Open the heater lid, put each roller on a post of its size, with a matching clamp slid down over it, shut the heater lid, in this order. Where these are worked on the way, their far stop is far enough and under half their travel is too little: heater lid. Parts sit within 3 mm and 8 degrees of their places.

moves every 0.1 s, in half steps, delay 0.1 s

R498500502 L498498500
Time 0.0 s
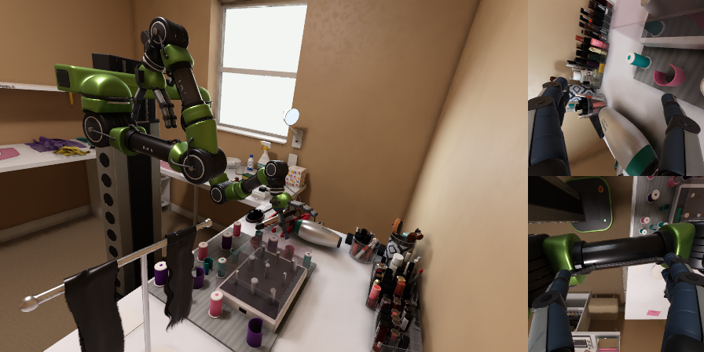C518 R418523434500600500592500460126t500425646i512574647m488574647e462547416 L548609453567554449443582512126t500575645i512426647m488426647e463614521

R498496502 L498496500
R498488502e500492500 L498488500e502488500
R498474500e500478500 L498474502e502474500
R496460501e500464500 L498458502e500458500
R496446501e500450500 L498444502e502446500
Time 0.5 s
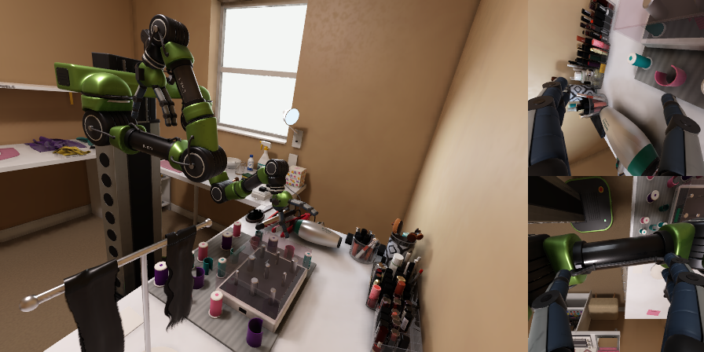C518 R418520434500600500592500460126t500425646i512574647m488574647e462544415 L548606453567554449443581513126t500575645i512426647m488426647e463611521

R497432503e500438500 L498432500e505438497
R498430502e500434500 L498430500e505436497
R498430502e500434500 L498430500e505436497
R498436502e500440500 L498434502e503438497
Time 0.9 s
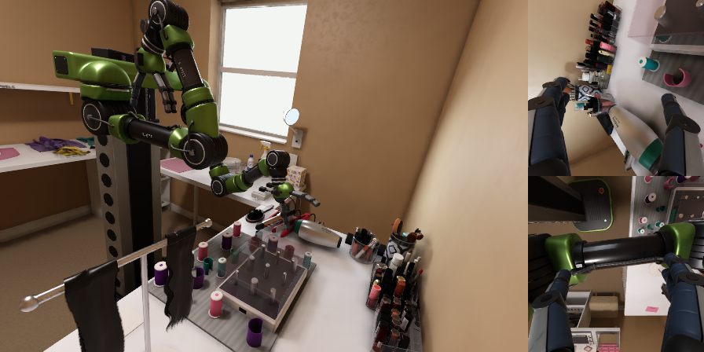C518 R418510434500600500592500460126t500425646i512574647m488574647e462534415 L548596453567554449443581513126t500575645i512426647m488426647e464602520

R498440502e500446500 L498440502e502440500
R498442502e500446500 L498440502e502440500
R498440502e500446500 L498440500e502440500
R498440500e500444500 L498438500e502440500
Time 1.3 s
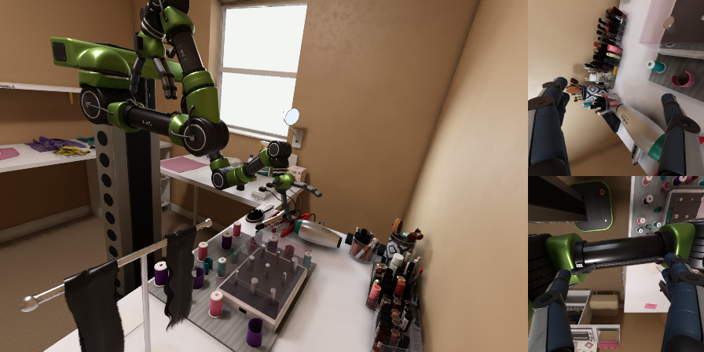C518 R418502434500600500592500460126t500425646i512574647m488574647e462527415 L548588453567554449443581513126t500575645i512426647m488426647e464595520

R496442501e500446500 L498442500e502440500
R496442501e500448500 L498442500e500440500
R497440503e500446500 L498440502e502440500
R498442502e500446500 L498440502e502440500
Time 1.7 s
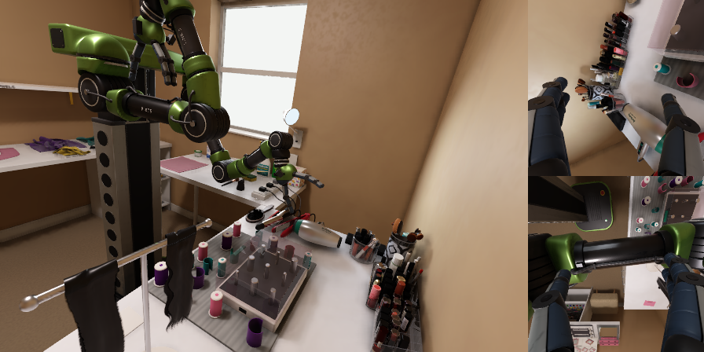C518 R418492434500600500592500460126t500425646i512574647m488574647e462516415 L548578453567554449443581513126t500575645i512426647m488426647e464584520

R498442502e500446500 L498440502e502440500
R498442502e500446500 L498440502e502440500
R498440502e500446500 L498440500e502440500
R498442502e500448500 L498442500e500442500
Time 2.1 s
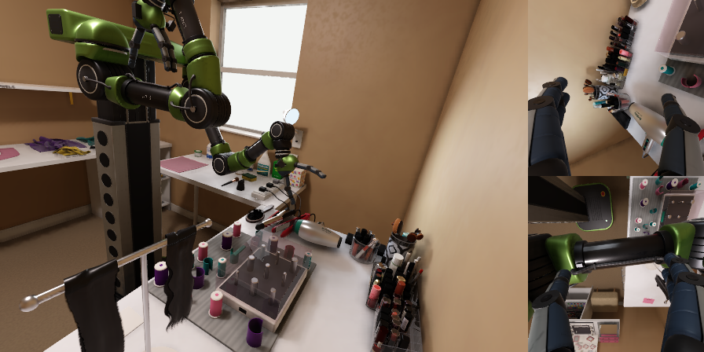C518 R418483434500600500592500460126t500425646i512574647m488574647e462507415 L548569453566554449443581513126t500575645i512426647m488426647e464575520

R498450500e498456500 L498450500e498444502
R496462501e498468500 L498462502e497454503
L498476502e497470503
hold
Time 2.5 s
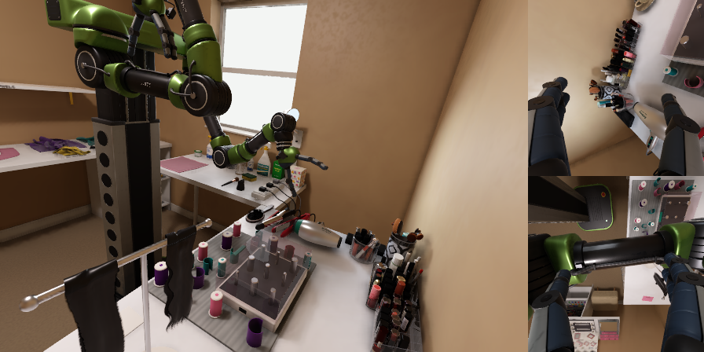C518 R418476434500600500592500460126t500425646i512574647m488574647e462500415 L548562453567554449443581513126t500575645i512426647m488426647e463567521

hold
R498496502
hold
hold
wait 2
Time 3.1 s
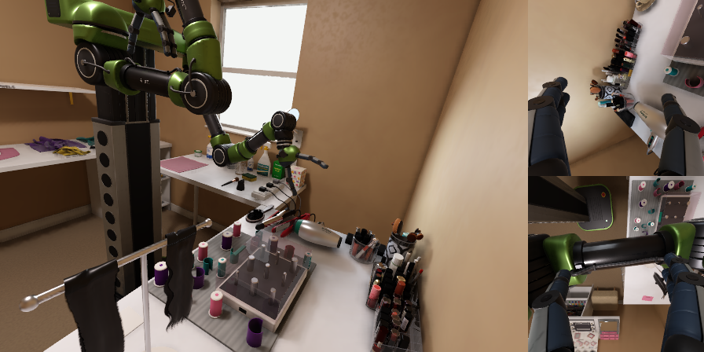C518 R418476434500600500592500460126t500425646i512574647m488574647e462500415 L548562453567554449443581513126t500575645i512426647m488426647e463567521

B506493500
B515482500
B524472500
B527468500
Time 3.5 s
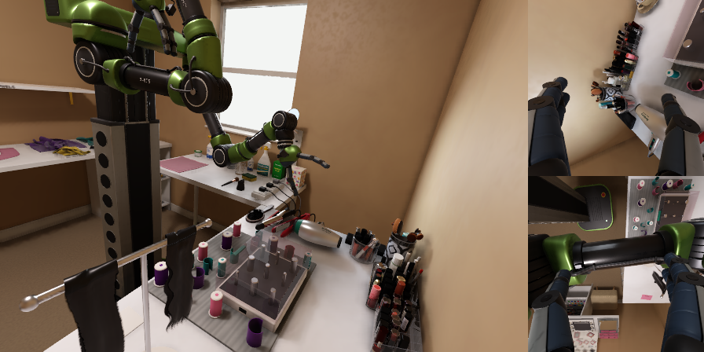C518 R419475431500600499592499460126t500425646i512574647m488574647e463500412 L550561449567554448444582512126t500575645i512426647m488426647e464567517

B524473500
B514484500
hold
L491490524
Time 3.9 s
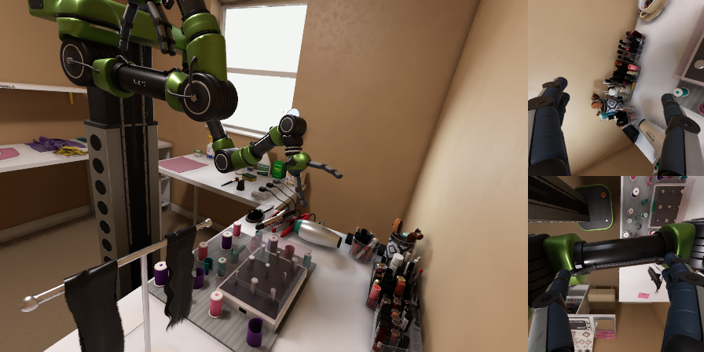C518 R424477413500600501592501460126t500425646i512574647m488574647e468499398 L554563433566555449443581513126t500575645i512426647m488426647e469567503

hold
hold
hold
hold
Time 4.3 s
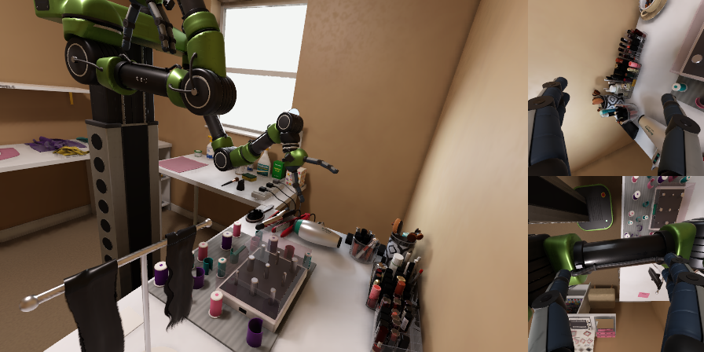C518 R423475418500600500592500460126t500425646i512574647m488574647e467500399 L553562437567554448443582512126t500575645i512426647m488426647e469567504

hold
hold
hold
hold
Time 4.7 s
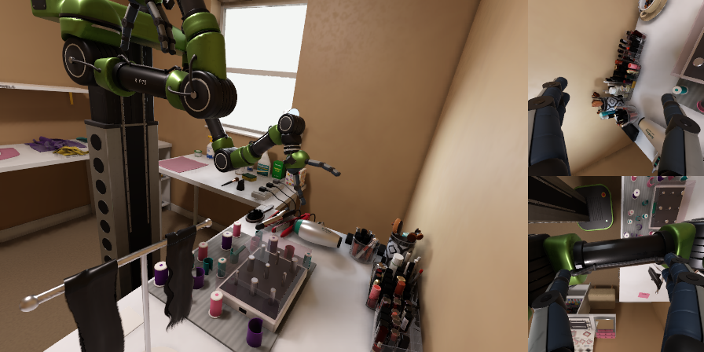C518 R423476417500600500592500460126t500425646i512574647m488574647e468499398 L554562435567554449443581513126t500575645i512426647m488426647e468567504

hold
hold
hold
R499506506504506501500t500501500i500499500m500499500
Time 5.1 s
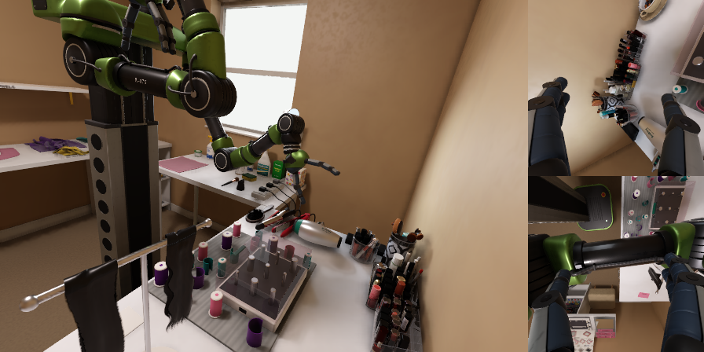C518 R423476417500600500592500460126t500425646i512574647m488574647e467500398 L554562436566554449443581513126t500575645i512426647m488426647e469567504

R501512514509514504500t500510500i500490500m500490500
R507520521516524507500t500512500i500488500m500488500
R511528524521530510500t500511500i500489500m500489500
R518534527525536511500t500510499i500490499m500490499
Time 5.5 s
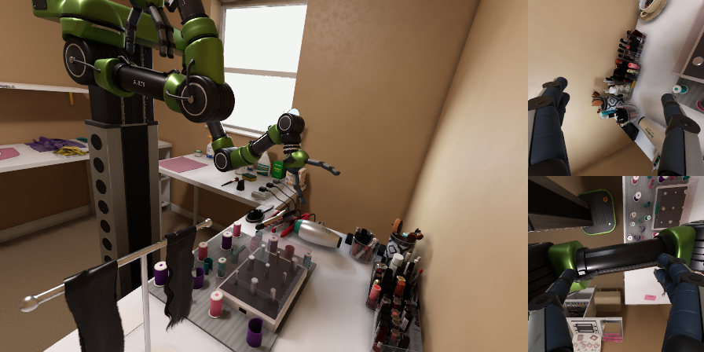C518 R424478419497600507587505452109t500436646i512562647m488562647e466505396 L554562436567554449443581512126t500575645i512426647m488426647e469567504

R523540530529538510500t500511500i500489500m500489500
R529542531531540510500t500511500i500489500m500489500
R531546532531542510500t500512500i500488500m500488500
R537548531531542510500t500511500i500489500m500489500
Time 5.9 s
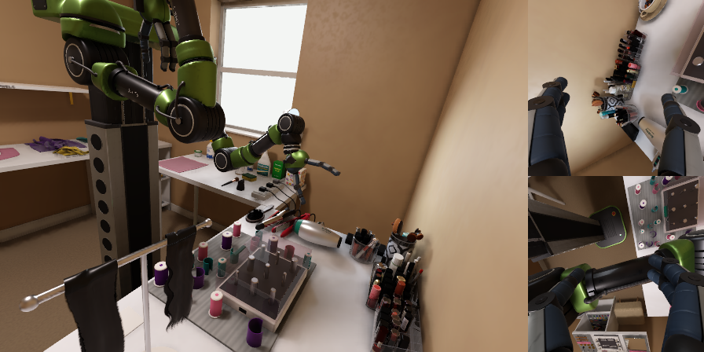C518 R428484423495598521577517438087t500447646i512551647m488551647e462514393 L554562436566554449443581513126t500575645i512426647m488426647e469567504

R541550530530542508500t500511500i500489500m500489500
R545554527530544508500t500511500i500488500m500488500
R546558525528544506500t500512500i500488500m500488500
R550562522526546507500t500502500i500498500m500498500
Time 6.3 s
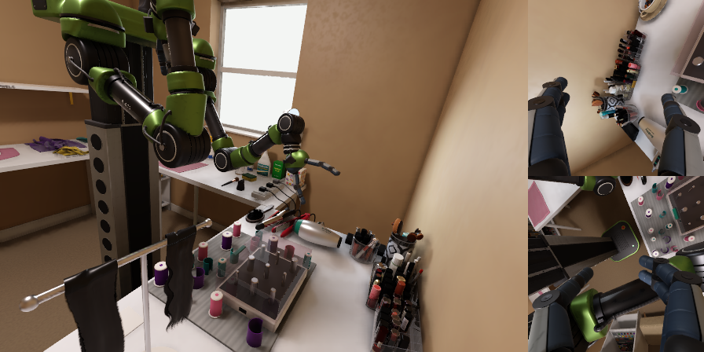C518 R436493429497592539557533425057t500462646i512536647m488536647e452533391 L554562436566554449443581513126t500575645i512426647m488426647e469567504

R551566520526546505500t500506499i500495499m500495499
R553570517526546505500t500501500i500499500m500499500
R554576515524546505500t500506499i500495499m500495499
R553582511522548506500t500502500i500497500m500497500
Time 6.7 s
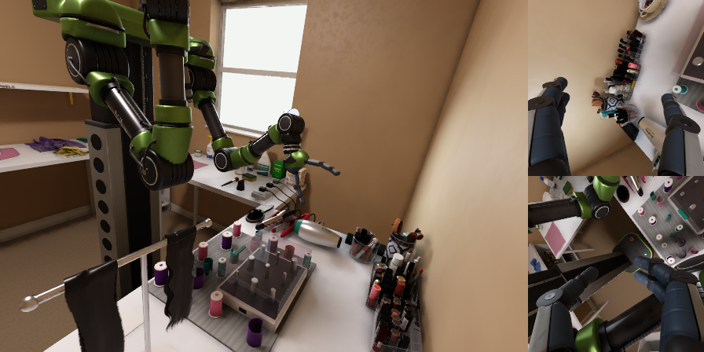C518 R444504431505586551537546419049t500466645i512533646m488533646e441549393 L554562436567554449443581513126t500575645i512426647m488426647e469567504

R553588507520548506500t500504500 L497500503t500496500i500504500m500504500
R550596504515550505500t500500501i500500501m500500501 L486508503494494501500t500488500i500512500m500512500
R547602500514550507500 L472518502491488504500t500488500i500512500m500512500
R542610497510552508500t500499500 L451532500483480508500t500489500i500511500m500511500
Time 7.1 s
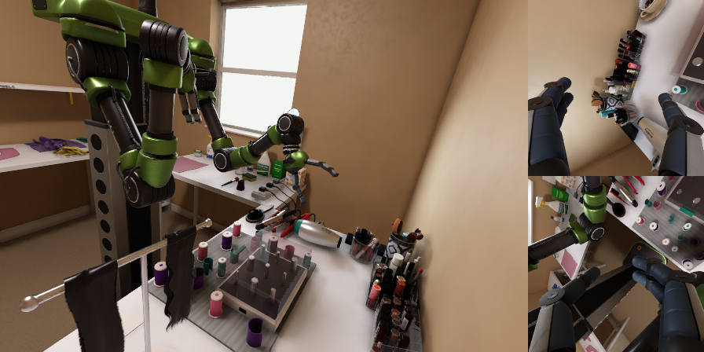C518 R453518432516581557514555418046t500468646i512531647m488531647e427565400 L552563436567554449443581510112t500565646i512436647m488436647e467568504

R537616492506552509500i500499500m500499500 L430544498475472509500t500489500i500511500m500511500
R532626487502552512500 L416552497472466512500t500489500i500511500m500511500
R524632481499550513500 L405554496468464513500t500489500i500511500m500511500
R515638476495548515500 L398554493468464515500t500489500i500511500m500511500
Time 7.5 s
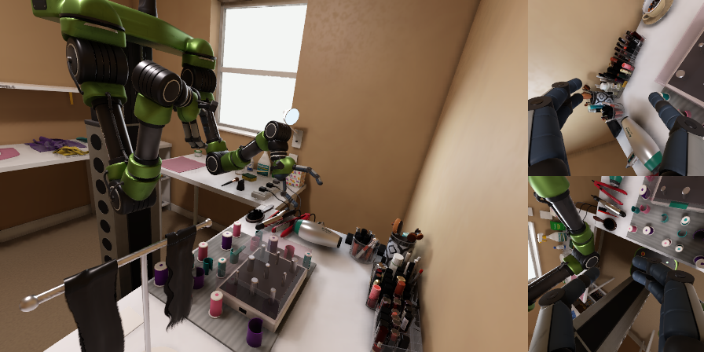C518 R459537430526580553488558419046t500468646i512531647m488531647e409577412 L541570435572551453438578489087t500553646i512448647m488448647e456575510

R506642472491546516500 L394554494468464515500t500499500i500501500m500501500
R497644468488544519500 L394552492468462515500t500495500i500504500m500504500
R488644464484542522500 L394552494469462517500t500496500i500504500m500504500
R480642461482538522500 L397550495469462517500i500504500m500504500
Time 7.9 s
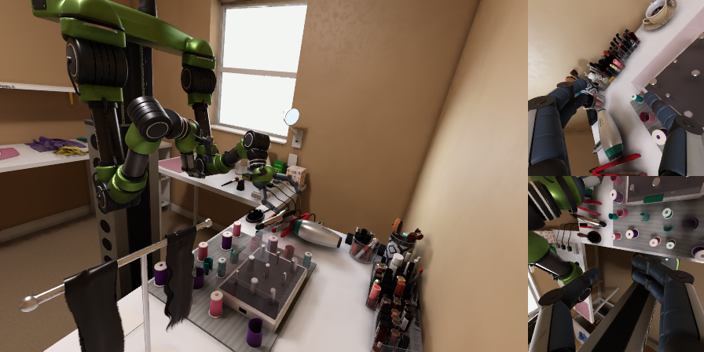C518 R460559425530585543463552423046t500468646i512531647m488531647e391583426 L525579434577550460437569464075t500547646i512454647m488454647e441581517

R473640459480534523500 L399550497469462517500t500498500
R466636456478530523500 L403552498469462517500t500497500i500502500m500502500
R461634453477528525500 L408554499469464517500t500493499i500506499m500506499
R454632448475526526500 L412556500467464517500t500498500i500502500m500502500
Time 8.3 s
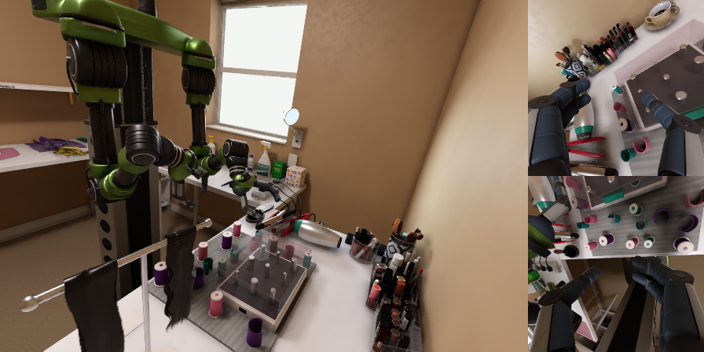C518 R456581418525592529445538426046t500468646i512531647m488531647e378584436 L510587433580551468441555441068t500542646i512457647m488457647e431583526

R450630447475524526500 L416558501467464517500t500502500i500499500m500499500
R445626444475522526500 L420564501467464517500i500498500m500498500
R445622442475518528500 L424568500466464515500
R442616441475516528500 L430572496466466515500
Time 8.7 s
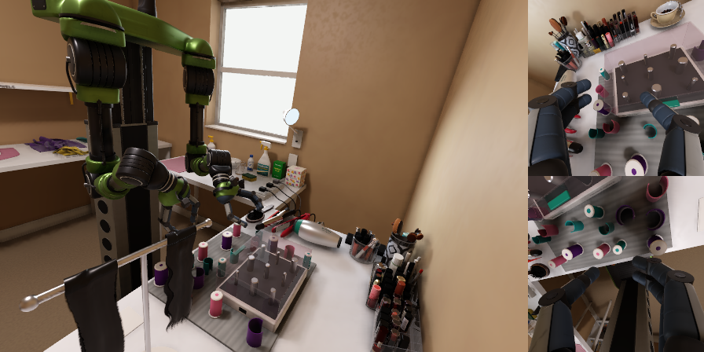C518 R448601409514598514432520430046t500468646i512531647m488531647e371583444 L498596433581554475450538422069t500544646i512458647m488458647e425584535

R445606442475514526500 L436572495468470515500
R453586451478510521500 L448562495472476512500
R462564463483506516500 L460550496480484510500
R475538477490504510500 L475532499487490507500
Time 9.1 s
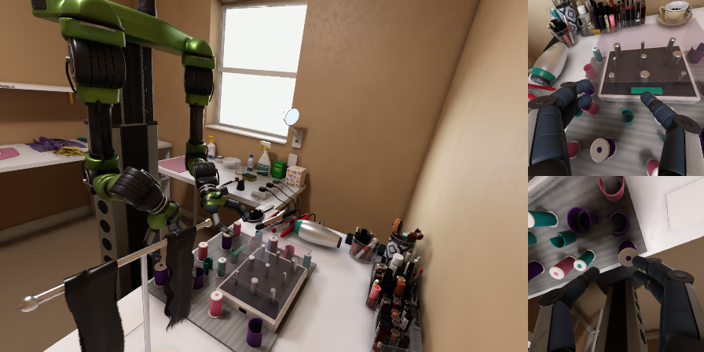C518 R440616400503600503426504433046t500468646i512531647m488531647e368582448 L489607433580556479461523411069t500544646i512457647m488457647e423584541

R485520487 L488518501493496504500
hold
hold
R498500500498500500500
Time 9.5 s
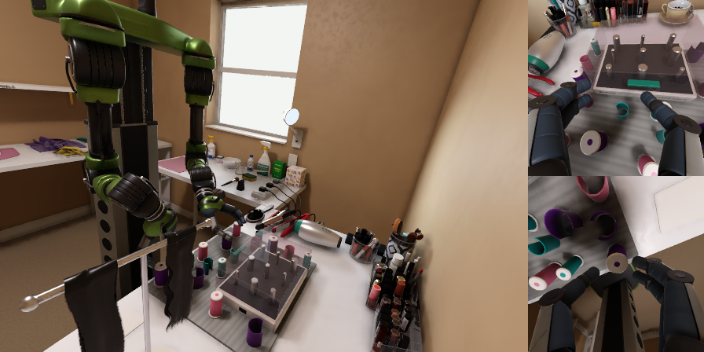C518 R438618398500600501425500434046t500468646i512531647m488531647e368582448 L488609433580556478462519410069t500544646i512457647m488457647e423584542

L498498500
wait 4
R498498502 L498498502
R499498504
hold
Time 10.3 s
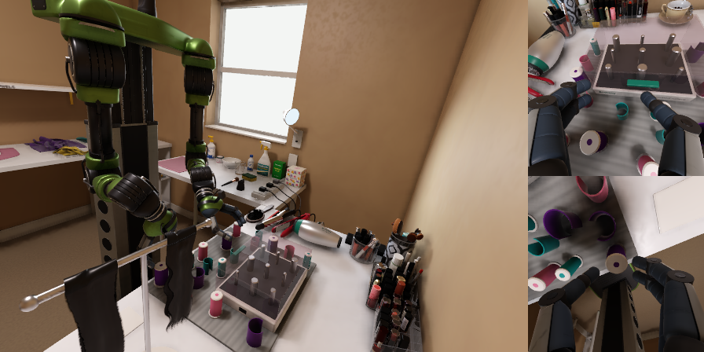C518 R438618398500600500425500434046t500468646i512531647m488531647e367582448 L488609432580556478462519410069t500544646i512457647m488457647e422584542

L498498502
hold
hold
L502516500
L505536497
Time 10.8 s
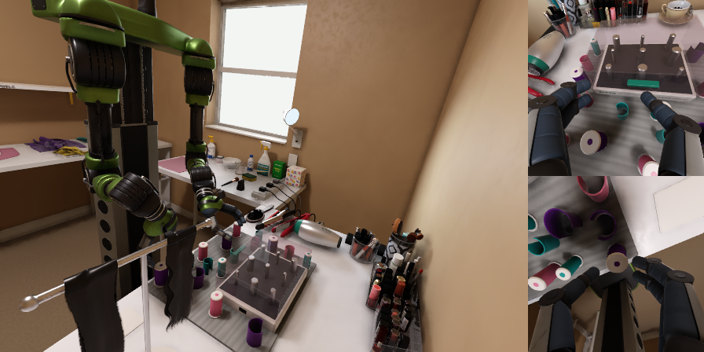C518 R438618399500600500425500434046t500468646i512531647m488531647e367582448 L488609433580556478462519410069t500544646i512457647m488457646e422583542

L515550493
L522554489
L530546486
L532536485
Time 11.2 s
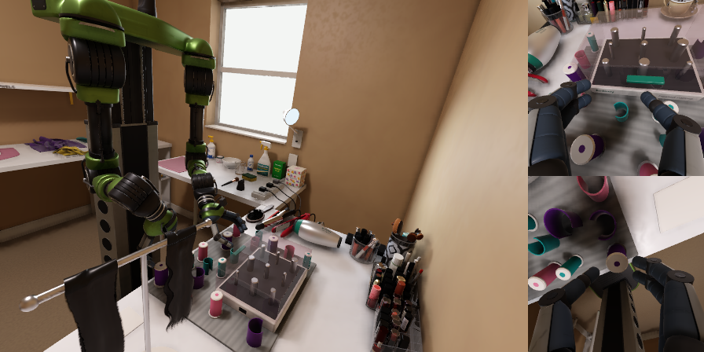C518 R438618399500600500425500434046t500468646i512531647m488531647e367582448 L491617431580556479462519410069t500544646i512457647m488457646e423584540

L532524485
L530510486
L524494489500498500500
L515480493500498502500
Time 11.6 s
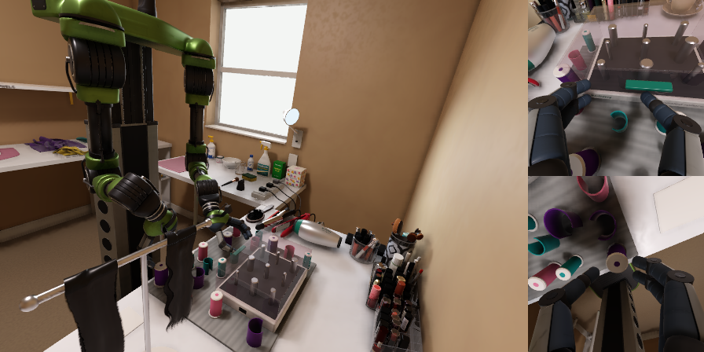C518 R438618399500600500425500434046t500468646i512531647m488531647e367582448 L496620428580556479462519409069t500544646i512457647m488457646e424584536

L511468494501498504500
L511456494
L515444493501498506500
L520430490502498508500
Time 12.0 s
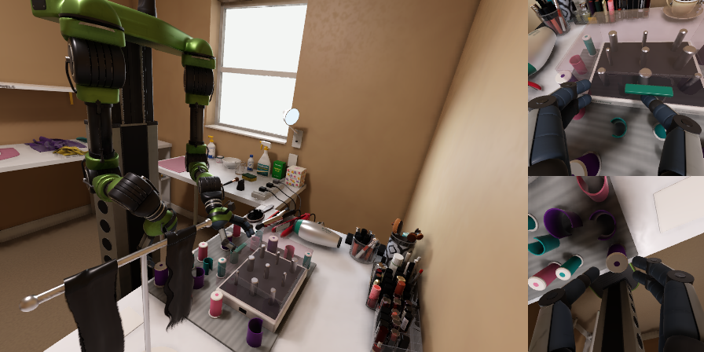C518 R438618399500600500425500434046t500468646i512531647m488531647e367582448 L498615427579558479462519409069t500544646i512457646m488457646e425584534

L531416483502498512500
L541404479503498514500
L551400473503496514500
L559402469503496514500
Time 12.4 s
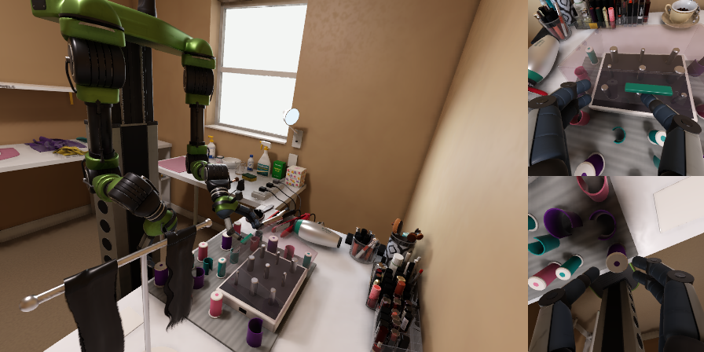C518 R438618399500600500425500434046t500468646i512531647m488531647e367582448 L503602425575564481462518409069t500544646i512457646m488457646e429583526

L566406466505496513500t500500499
L572412462505496513500
L579418459505496513500
L583426458505496513500
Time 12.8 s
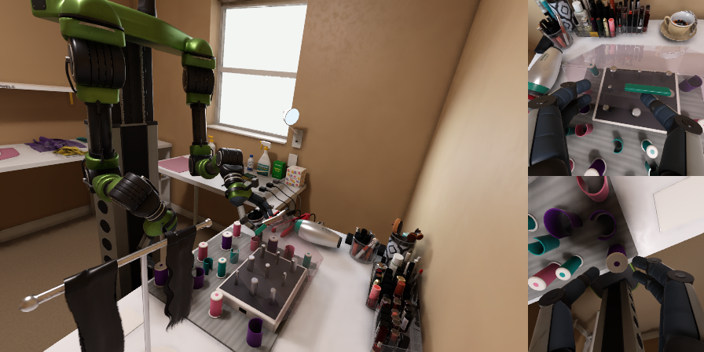C518 R438618399500600500425500434046t500468646i512531647m488531647e367582448 L513589419570569484462518409069t500544645i512457646m488457646e439580512

L587434455503496516500
L590442454505496515500t500501501
L594452451503496514500
L597462449505496513500
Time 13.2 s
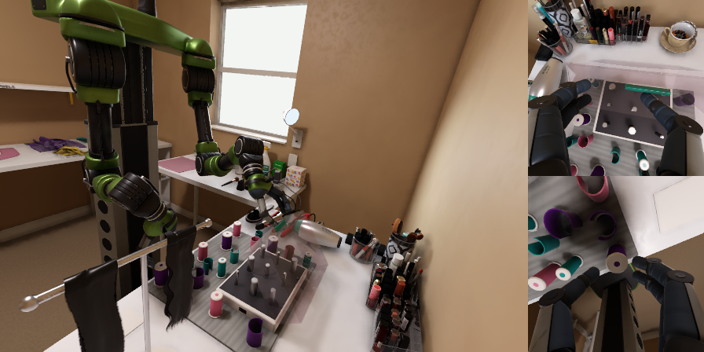C518 R438618399500600500425500434046t500468646i512531647m488531647e367582448 L527580411565575487462517409069t500544645i512457646m488457646e452572498

L599474448505496513500
L599482448505498513500
L594492451505498513500
L587500455504498511500
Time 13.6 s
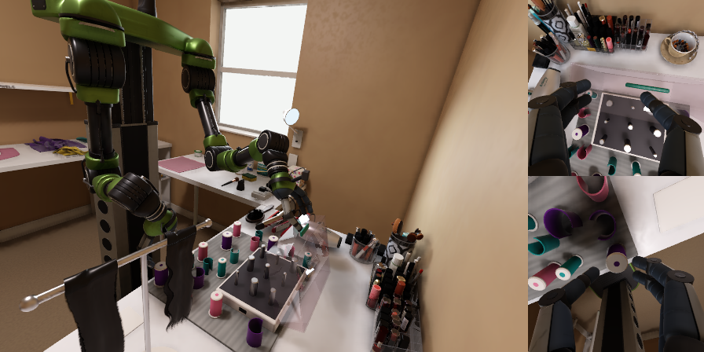C518 R438618399500600500425500434046t500468646i512531647m488531647e367582448 L542576403559580490462516409069t500543645i512457646m488457646e464560487

L574506462502498510500
L563510468502498508500
L552510475501498506500
L543510479503498505500
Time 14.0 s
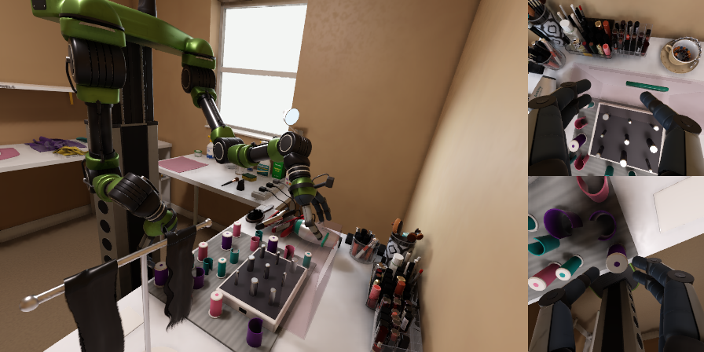C518 R438618399500600500425500434046t500468646i512531647m488531647e367582449 L553577397555583492463516409069t500544646i512457646m488457646e473549481

L533510483t500502500
L528508486501500504500
L522508489500500502500
L517504492500500502500t500496500i500504500m500504500
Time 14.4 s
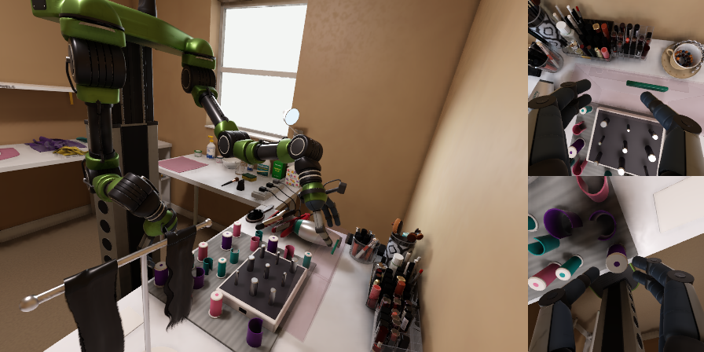C518 R438618399500600500425500434046t500468646i512531647m488531647e367582449 L558579394553584493463516408069t500544645i512457646m488457646e477543478

L511486496t500488500i500512500m500512500
L504468501i500512500m500512500
L489458515500498502500t500488500i500511500m500511500
L472460532499494504500t500497500i500503500m500503500
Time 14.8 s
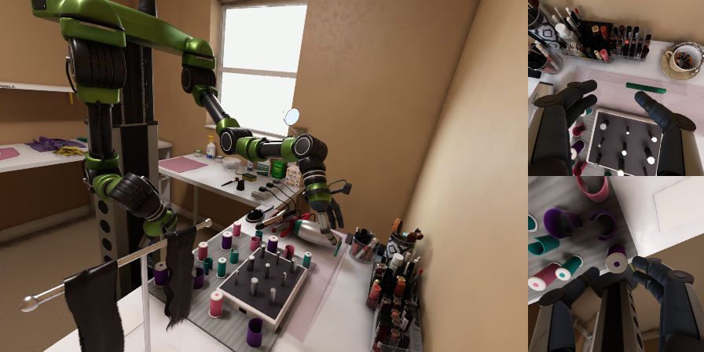C518 R438618398500600500425500434046t500468646i512531647m488531647e367582449 L559576394553585493463516408047t500533646i512468647m488468647e478540477

L447472558498488509500t500497500i500503500m500503500
R498498502 L425482581497484513500t500497500i500502500m500502500
L410492599497480515500t500492498i500506499m500506499
L402498609495478517500t500498500i500502500m500502500
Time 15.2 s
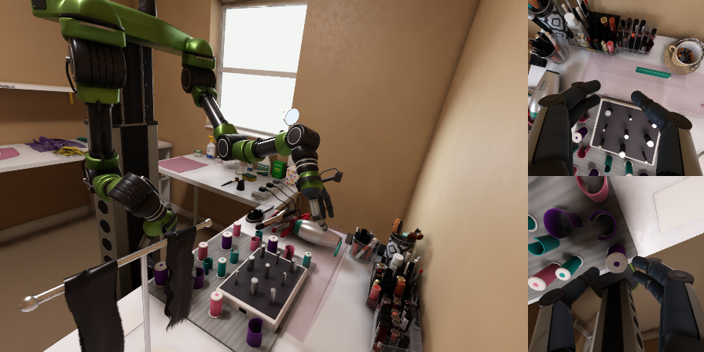C518 R438618398500600500425500434046t500468646i512531647m488531647e367582449 L550573404548587496469512406039t500528645i512472646m488472646e473551483

L399506613496476519500
L397512614496474521500t500503501
L397518612496474521500
L399524611496472521500
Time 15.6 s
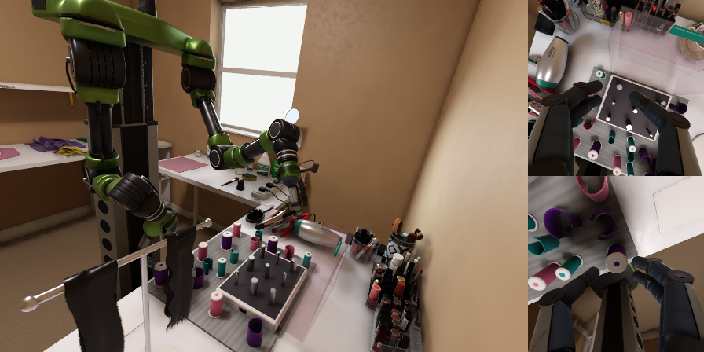C518 R438618399500600500425500434046t500468646i512531647m488531647e367582449 L534574421540592499480507402038t500528646i512473647m488473647e464564493

L398530609496472521500
L400534609497472523500
L400540609497472523500
L402546607495472524500
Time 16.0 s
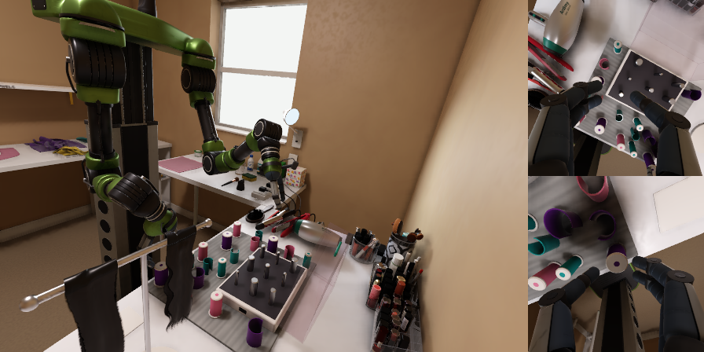C518 R438618399500600500425500434046t500468646i512531647m488531647e367582449 L519579437529596501494503400038t500529646i512473647m488473647e454574505

L404556604495472524500
L407562601495474524500
L412572598496474521500
L416580594496474521500
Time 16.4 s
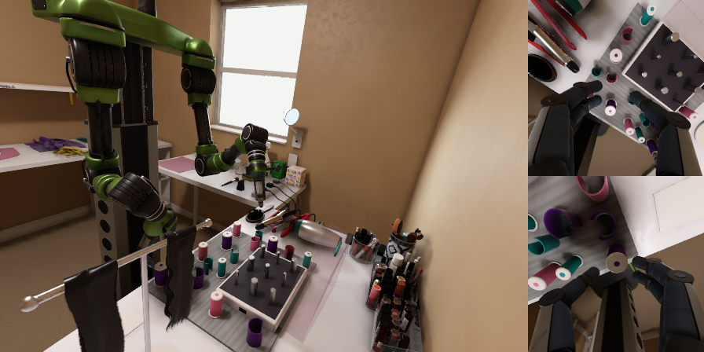C518 R438618399500600500425500434046t500468646i512531647m488531647e367582448 L504589453517599502508500400038t500529646i512473647m488473647e441581520

L421590588496474519500
L427600581496476519500
L437608569495478517500
L448608556497480517500
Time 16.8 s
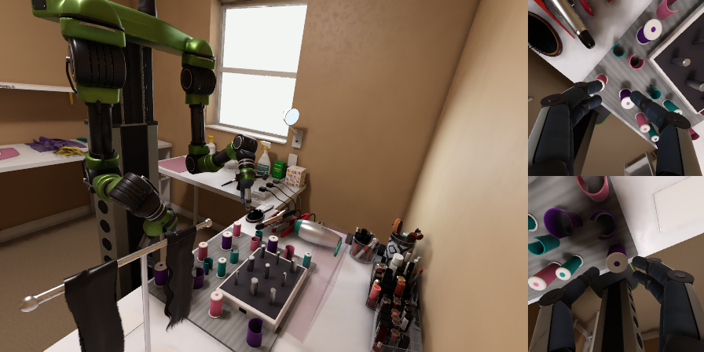C518 R438618399500600500425500434046t500468646i512531647m488531647e367582448 L493604466507600501521500402038t500529646i512473647m488473647e426584534

L462596541499484513500
L473574528498488509500
L485548517
L491526508498496502500
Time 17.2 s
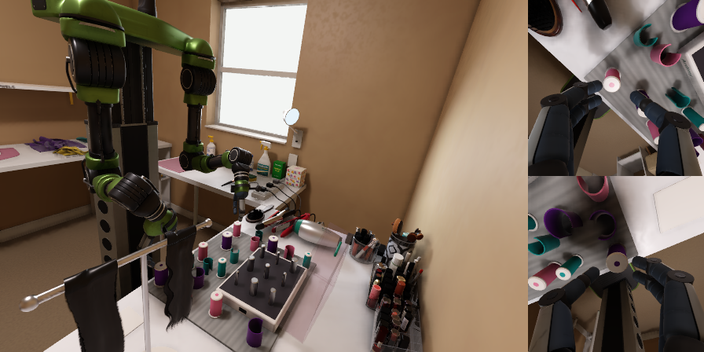C518 R438618399500600500425500434046t500468646i512531647m488531647e367582448 L488617471501600500528500404038t500529646i512473647m488473647e418583541

hold
hold
hold
hold
R498514502
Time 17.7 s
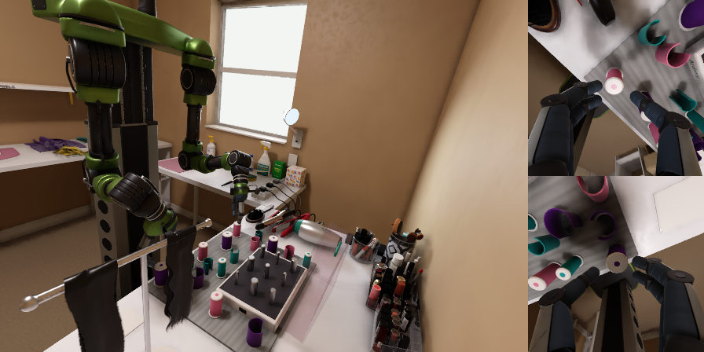C518 R438618399500600500425500434046t500468646i512531647m488531647e367582448 L487618471500600500529500404038t500529646i512473647m488473647e417583541

R497532503
R497544503
R498548500t500504500i500495500m500495500
R498542500t500505500i500494500m500494500
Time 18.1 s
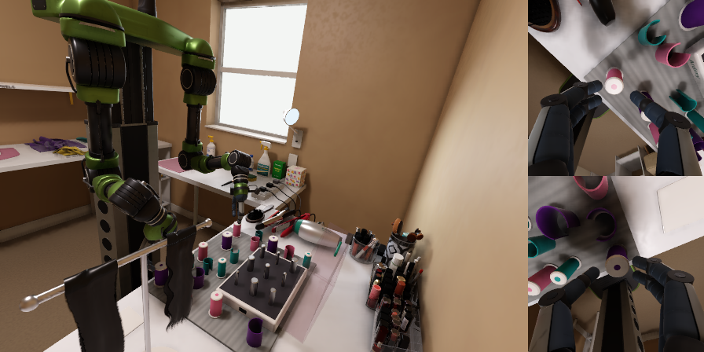C518 R438624399500600500425500434044t500468646i512530647m488530647e366581449 L487618471500600500529500404038t500529646i512473647m488473647e417583541

R498534500t500505500
R498522500t500505500i500494500m500494500
Rt500505500i500494500m500494500 L498498502
Rt500505500i500494500m500494500
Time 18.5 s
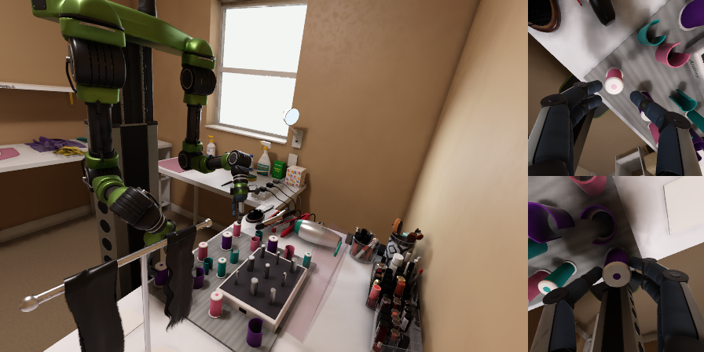C518 R438628399500600500425500434033t500474646i512524647m488524647e366581450 L487618471500600500529500404038t500529646i512473647m488473647e417583541

R498500500t500503499i500498499m500498499
R498488500t500507498i500495498m500496498
R498472500t500511496i500492497m500493497
R500442502t500511496m500492497
R507416503t500511497i500491498m500491498
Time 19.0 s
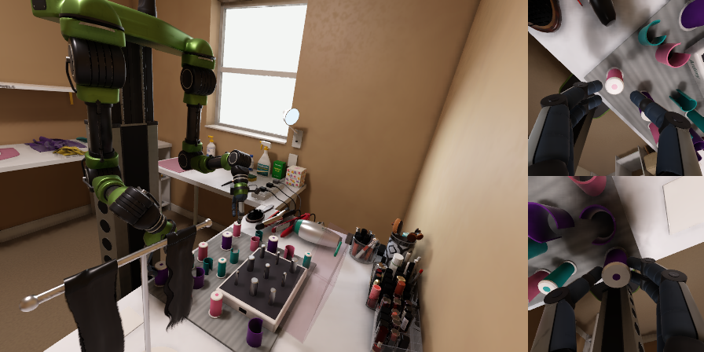C518 R438626399500600500425500434030t500475645i512523647m488523647e366581450 L487618472500600500529500404038t500529646i512473647m488473647e417583541

R530400508i500491497
R558398514
R590410520
R611426523500500502500
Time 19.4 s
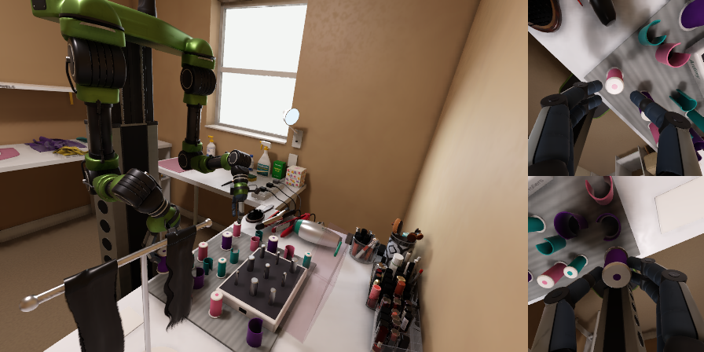C518 R443612400500600499425500434030t500475645i512523647m488523647e371583443 L487618472500600500529500404038t500529646i512473647m488473647e417583541

R624444527
R631456530
R635466531
R638474532
